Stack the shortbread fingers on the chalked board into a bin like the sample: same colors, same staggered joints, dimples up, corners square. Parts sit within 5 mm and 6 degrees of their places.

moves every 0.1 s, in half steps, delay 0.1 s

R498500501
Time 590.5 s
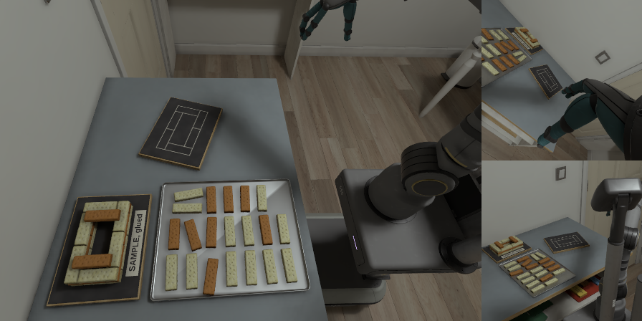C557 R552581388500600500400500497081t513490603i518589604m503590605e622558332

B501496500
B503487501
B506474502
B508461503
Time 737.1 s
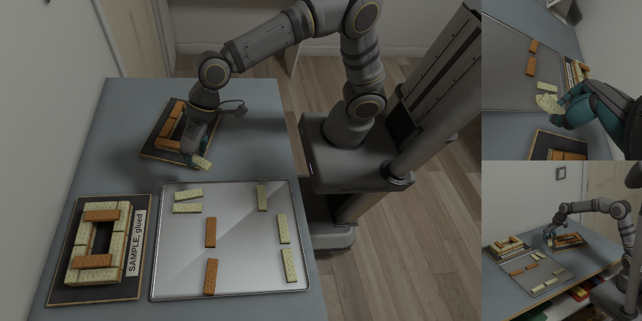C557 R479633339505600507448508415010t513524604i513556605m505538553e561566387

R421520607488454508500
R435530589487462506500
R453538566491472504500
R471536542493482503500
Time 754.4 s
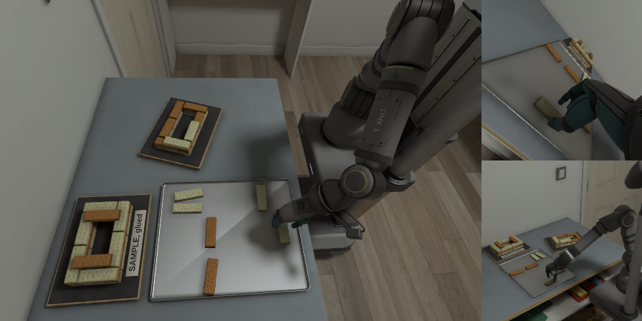C557 R535650302498600500400498494018t512518604i513561605m506537562e585561369

R498510501500502500500
R499514503
R499514503
R499514503
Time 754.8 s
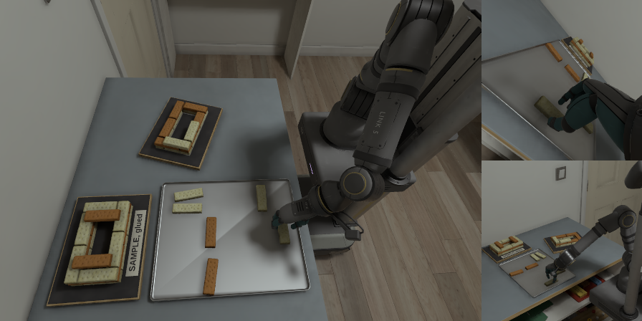C557 R535651302498600500400498494018t512518604i513561605m506537562e584561368

R499514503
R498510501
R498506501
hold
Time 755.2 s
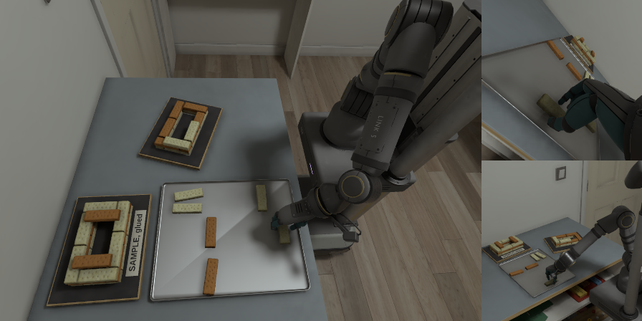C557 R535654302498600500400498495018t512518604i513561605m506537562e584562367

hold
R499500503
Rt500504500i500495500
hold
Ri500495500
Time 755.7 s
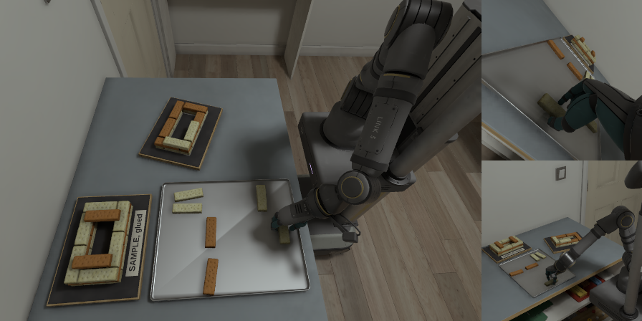C557 R535654302498600500400498495016t513520604i513559605m506537562e584562367

Rt500503500i500495500
Rt500503500i500495500
Rt500501500i500497499
Rt500505499i501494498m500500498
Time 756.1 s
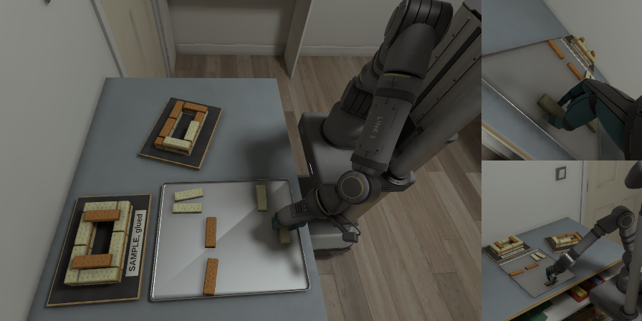C557 R535654302498600500400498495012t513521604i512555606m506537562e584562367

Rt501507498i502493498m500500497
Rt501509498i501492498
Rm500500497
hold
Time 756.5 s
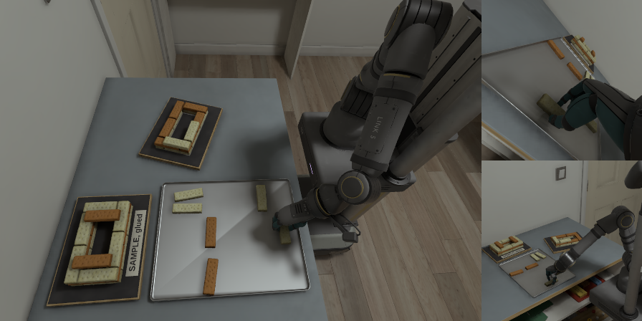C557 R535654302498600500400498495011t513522604i513554605m506537559e584562367

Rm500500497
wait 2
R498496501m500500498
R498490501
R496480502
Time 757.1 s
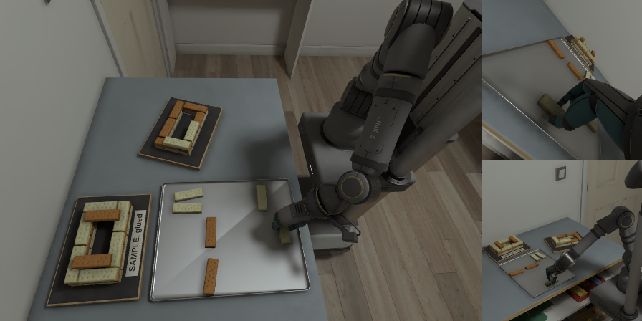C557 R535654302498600500400498495011t513522604i513554605m506537556e584562367

R491470504m500501498
R473458513500502500500
R446448522500504500500
R416444537500506500500
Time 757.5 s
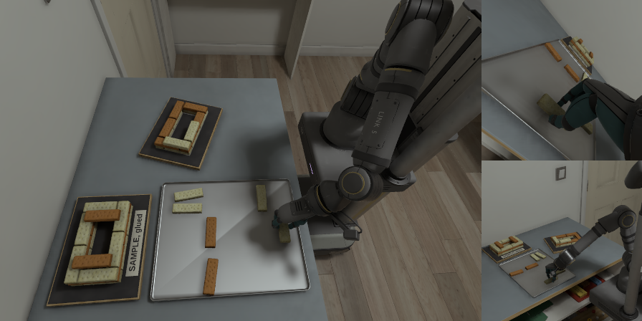C557 R534650303498600500400498495011t513522604i513554605m506538553e584561369

R393444549500508500500
R379450562500510500500
R377456572500510500500
R377464581498510501500
